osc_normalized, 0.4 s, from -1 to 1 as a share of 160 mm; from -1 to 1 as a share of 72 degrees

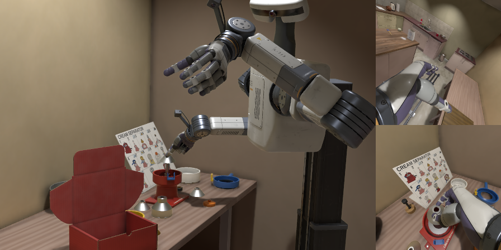R 332 -555 203, 62 -14 -77, -23 -97 -1, 11, tips 15 30 124, 16 66 125, 6 44 64, -10 43 57, -22 41 52. L 448 512 626, 87 16 -46, 19 -98 1, 96, tips 15 12 123, 21 -106 124, 4 -106 125, -13 -107 122, -28 -104 102. Base. Camera 596 1618 723, -15 -97 -18, -99 15 3

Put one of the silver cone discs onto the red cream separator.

[-0.001, -0.001, -0.198, 0.000, 0.000, 0.000, 1.00, 0.000, 0.000, 0.000, 0.000, 0.000, 0.000, 0.000, 0.000, 0.000, 0.000, 0.000, 0.000, 0.000, 0.000, 0.000, 0.000, 0.000, 0.000, 0.000, 0.000, 0.000, -1.00, 0.000, 0.000, 0.000, 0.000, 0.000, 0.000, 0.000, 0.000, 0.000, 0.000, 0.000, 0.000, 0.000, 0.000, 0.000, 0.000, 0.000, 0.000]
